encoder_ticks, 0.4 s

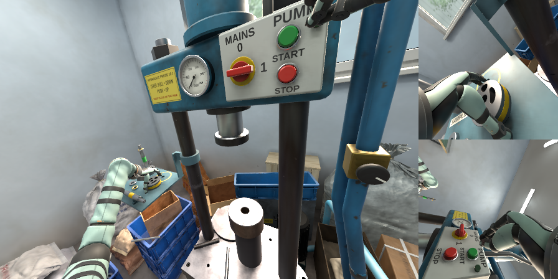R joints 109 37 -23 108 87 -56 -6, 409 95 1364, 68 69 -23, -52 68 52, 0, tips 12 33 104, 18 40 105, 4 40 105. L joints 11 60 56 80 82 -100 19, 396 724 911, 10 5 -99, -90 -43 -11, 81, tips 13 19 99, 18 -97 100, 3 -98 101. Torso joints 157. Base. Head 43 10. Camera 196 66 1310, 66 67 -34, 66 -73 -16
3288,2471,1788,3274,3035,1408,1975,0,12,33,104,18,40,105,4,40,105,2168,2734,2684,2963,2985,911,2263,81,13,19,99,18,-97,100,3,-98,101,157,0,0,2048,2540,2157

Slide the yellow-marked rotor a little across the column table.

3288,2471,1788,3274,3035,1408,1975,0,12,36,103,19,41,105,4,41,105,2165,2738,2691,2958,2991,907,2260,81,13,13,102,18,-92,102,3,-93,104,157,0,0,2048,2538,2159
